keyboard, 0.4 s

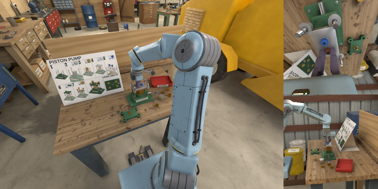R -22 440 551, 0 100 0, 38 0 -92, 14. Base. Camera 573, 0 69 73, 100 0 0

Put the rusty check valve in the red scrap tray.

> r39 x7
